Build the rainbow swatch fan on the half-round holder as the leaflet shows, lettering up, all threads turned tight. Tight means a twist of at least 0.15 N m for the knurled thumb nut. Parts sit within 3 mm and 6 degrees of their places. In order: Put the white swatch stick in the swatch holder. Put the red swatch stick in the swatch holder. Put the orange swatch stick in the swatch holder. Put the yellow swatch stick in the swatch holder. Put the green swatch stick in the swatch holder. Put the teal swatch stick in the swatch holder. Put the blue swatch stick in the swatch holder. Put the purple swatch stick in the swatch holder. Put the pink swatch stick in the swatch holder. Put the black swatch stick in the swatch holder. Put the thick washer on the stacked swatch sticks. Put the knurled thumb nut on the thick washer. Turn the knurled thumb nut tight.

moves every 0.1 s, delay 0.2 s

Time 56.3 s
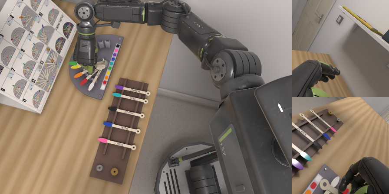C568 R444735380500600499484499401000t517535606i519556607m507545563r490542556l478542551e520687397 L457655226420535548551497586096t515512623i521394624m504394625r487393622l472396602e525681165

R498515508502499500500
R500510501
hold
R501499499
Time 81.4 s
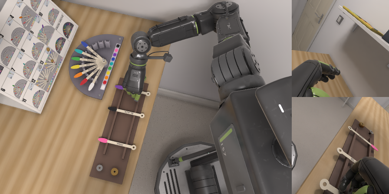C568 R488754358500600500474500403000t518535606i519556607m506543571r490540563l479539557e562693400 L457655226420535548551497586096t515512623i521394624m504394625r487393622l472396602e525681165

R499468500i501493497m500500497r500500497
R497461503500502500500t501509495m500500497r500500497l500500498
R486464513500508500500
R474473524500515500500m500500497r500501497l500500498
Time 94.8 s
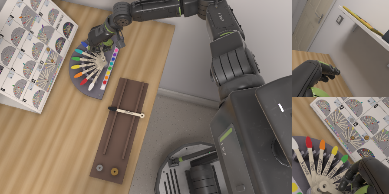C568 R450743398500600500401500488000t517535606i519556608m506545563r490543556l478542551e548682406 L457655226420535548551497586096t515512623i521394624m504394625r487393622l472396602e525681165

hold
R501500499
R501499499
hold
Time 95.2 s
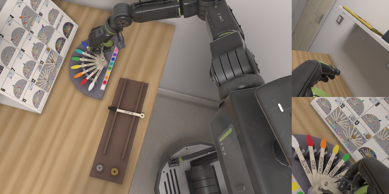C568 R450744398500600500401500488000t518535606i519556608m506545563r490543556l478542551e548682406 L457655226420535548551497586096t515512623i521394624m504394625r487393622l472396602e525681165

hold
R502499500
R503499500
R503500500
R502501499
hold
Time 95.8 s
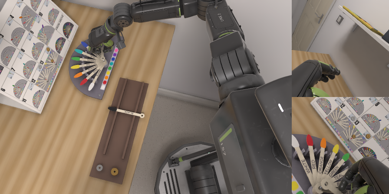C568 R450744399500600500401500488000t518535606i519556608m506545563r490543556l478542551e549683406 L457655226420535548551497586096t515512623i521394624m504394625r487393622l472396602e525681165

hold
hold
R501504499e498498501
R501509499
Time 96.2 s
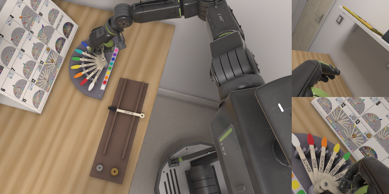C568 R450745399500600500401500488000t518535606i519556608m506545563r490543556l478542551e549683406 L457655226420535549551497586096t515512623i521394624m504394625r487393622l472396602e525681165

hold
R501501500
hold
hold
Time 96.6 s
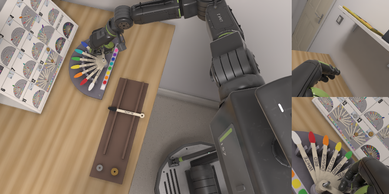C568 R450747399500600500401500487000t518535606i519556607m506545563r490543556l478542551e548683406 L457655226420535548551497586096t515512623i521394624m504394625r487393622l472396602e525681165

Rt500504498i500496498
Rt500501500i500499500
Rt500498500i500502500
Rt500496501i500504500
hold
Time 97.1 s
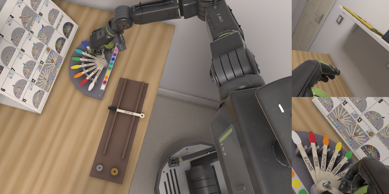C568 R450747399500600500401500487001t518535606i519556607m506545562r490543556l478542551e548683406 L457655226420535548551497586096t515512623i521394624m504394625r487393622l472396602e525681165

Rt500499500i500503500m500500501
Ri500502500
Ri500502500
R501492499i500501500
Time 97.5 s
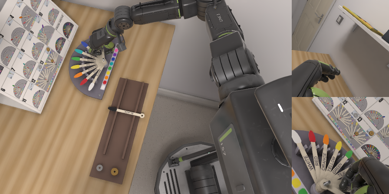C568 R450748399500600500401500488006t518532607i519560607m506545563r490543556l478542551e548683406 L457655226420535548551497586096t515512623i521394624m504394625r487393622l472396602e525681165

R501482499m500499505r500500503l500500503
R504473493500497500500m500500506r500499504l500499504
R509469482500491500500i499500500m500500506r500496505l501497506
R516474468500484500500m500500505r500498506l500498503
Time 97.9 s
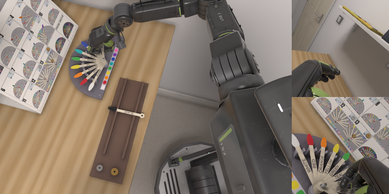C568 R450745399500600500401500488006t518533606i519561607m506545564r490543557l478542551e549682406 L457655226420535549551497586096t515512623i521394624m504394625r487393622l472396602e525681165

R523486454500476500500m500499504r500500504
R527495446500471500500m500499504r500501503l500500502
R528498444500470500500m500500502r500500502
R528499443499470500500m500500501e500496501
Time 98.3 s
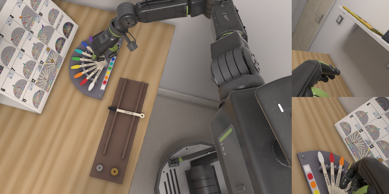C568 R458735383500600500408500460005t518533606i518561607m506544572r490541564l478540556e553682406 L457655226420535549551497586096t515512623i521394624m504394625r487393622l472396602e525681165

R529499442499469499500m500500501l501500501
R529499442499469499500r500500501
R528499443499470500500
R525503448499473500500l500499501e473481505
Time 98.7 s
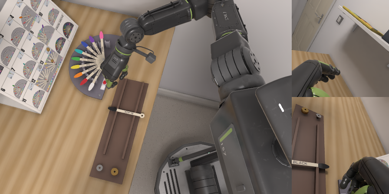C568 R469735362500600501431500427005t518533606i518561607m506544574r490540565l478540558e554680407 L457655226420535548551497586096t515512623i521394624m504394625r487393622l472396602e525681165

R521509457499478500500e469481503
R516516469499483500500e477496499
R510523483499490500500e490516494
R504527493
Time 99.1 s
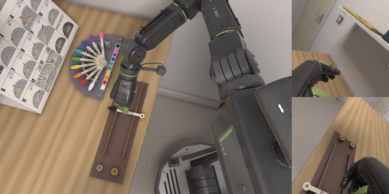C568 R479737340500600501465501406005t518533606i518561607m506544574r490541566l479539559e544674408 L457655226420535548551497586096t515512623i521394624m504394625r487393622l472396602e525681165

R502525498
R501518499500500500500
R501508499
hold
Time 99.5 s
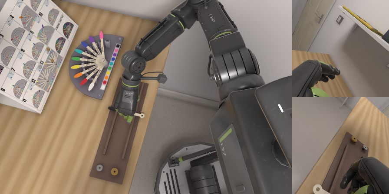C568 R482749336500600500473500404005t518533606i518561607m506544574r490541566l478539560e542682406 L457655226420535548551497586096t515512623i521394624m504394625r487393622l472396602e525681165

hold
hold
R502504501
R503509502
R502510501
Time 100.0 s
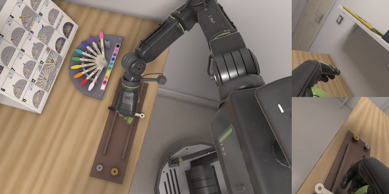C568 R482750335500600500474500404005t518533606i518561607m506544574r490541566l478539560e542683405 L457655226420535548551497586096t515512623i521394624m504394625r487393622l472396602e525681165

R501508500t500505500i501496500
R501504499
Ri500496501
R502501500i500496501
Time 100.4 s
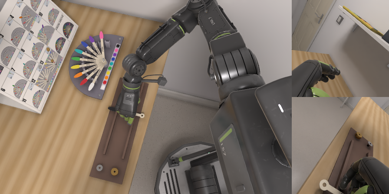C568 R482754336500600500473500404004t518533606i518560607m506544574r490541566l478539560e543686404 L457655226420535548551497586096t515512623i521394624m504394625r487393622l472396602e525681165

Rt500498499i499500500
Rt500502497i500497498m500500498r500500498l501501498
Rt501505496i501495497m500500497r500500497
Rt501507497i501493498m500500497l501501497
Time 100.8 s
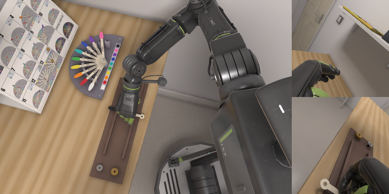C568 R482754336500600500473500404000t518536606i518557607m506544574r490541566l478539560e543686404 L457655226420535549551497586096t515512623i521394624m504394625r487393622l472396602e525681165

R502499501i501494498m500500497r500500497
R502490501m500500497r500500497l500500498
R501478501t500508496i501493497m500500497r500500497l500500498
R499466502500501500500m500500497r500500497l500500498
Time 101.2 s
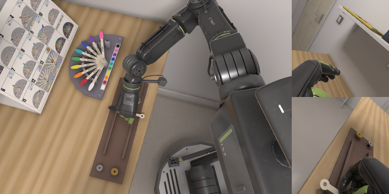C568 R482754336500600500473500404000t518535606i519556607m507544571r490541563l479540556e543686404 L457655226420535549551497586096t515512623i521394624m504394625r487393622l472396602e525681165

R498461504500503500500m500500497r500500497l500501498e497467510
R494468513500509500500e511486505
R489478524500516500500t502508496m500500497r500501497l500501498e524508500
R486485534500521500500
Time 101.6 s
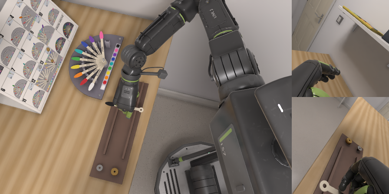C568 R481740338500600500470500405000t517536606i519556608m507544567r490540559l479540554e542675408 L457655226420535549551497586096t515512623i521394624m504394625r487393622l472396602e525681165

R481492545501528500500
R476497553501534500500m500501498r499501499l500501499
R474500556501536500500
R474500557501536500500
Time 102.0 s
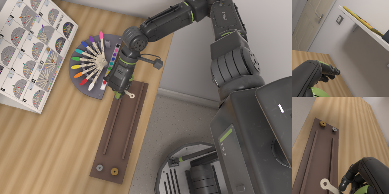C568 R474735354500600500438500422000t518536606i519556608m507544564r490541557l478541552e553680407 L457655226420535549551497586096t515512623i521394624m504394625r487393622l472396602e525681165

R474499556501536500500r500501499e502504498
R474499555501536500500e496501500
R475499554501535501500e491499501
R477501550501532501500e488500501
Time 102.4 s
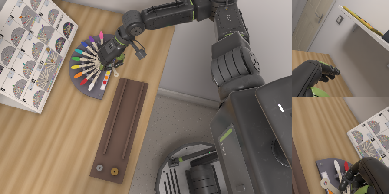C568 R462735379501600499406500465000t518536606i519556608m507545563r490542556l478542551e558684405 L457655226420535549551497586096t515512623i521394624m504394625r487393622l472396602e525681165

R481504541502527500500
R486508530502520500500
R493512516501511501500
R498514504
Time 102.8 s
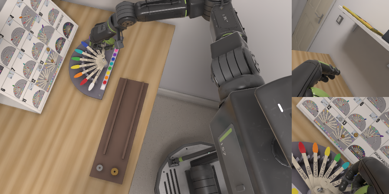C568 R452736399501600499400501508000t518536606i519556608m507545563r490543556l478542551e553684406 L457655226420535548551497586096t515512623i521394624m504394625r487393622l472396602e525681165

R501508499
hold
hold
R503500497500498500500
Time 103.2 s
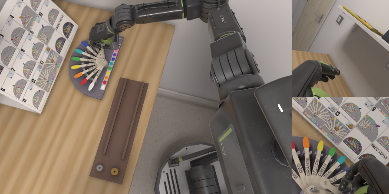C568 R451741401500600500401500514000t518536606i519556608m507545563r490543556l478542551e551685405 L457655226420535548551497586096t515512623i521394624m504394625r487393622l472396602e525681165

R505502494500495500500
R505503494501495500500
R505503495500496500500
R504502497
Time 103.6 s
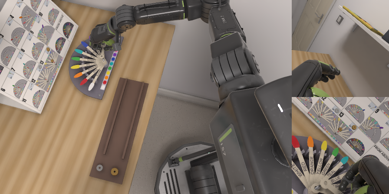C568 R452742400500600500400500509000t518536606i519556608m507545563r490543556l478542551e552685405 L457655226420535548551497586096t515512623i521394624m504394625r487393622l472396602e525681165

R502502498500499500500
R501503499
R500503499
hold
